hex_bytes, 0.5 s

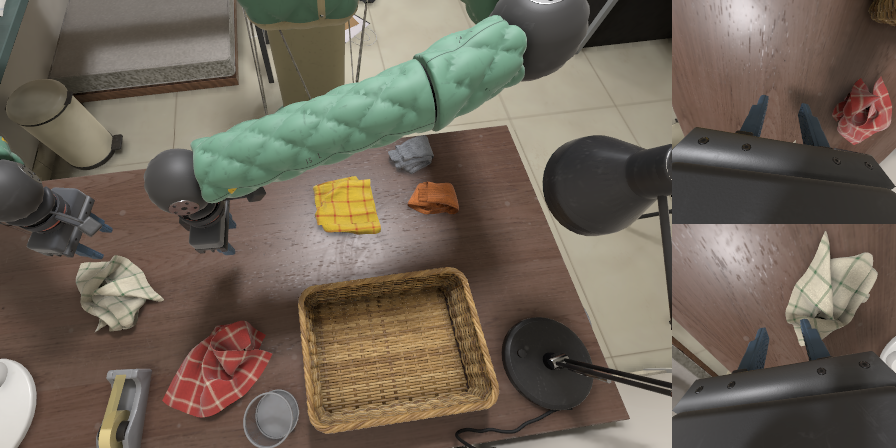R -477 625 234, 0 100 1, -7 1 -100, 45. L -212 602 233, 0 100 0, 8 0 -100, 43. Base. Camera 740, -1 92 40, 100 1 0

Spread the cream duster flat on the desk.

5889168BB7F9803C4296D3019E09018107FD93A9B7800800800
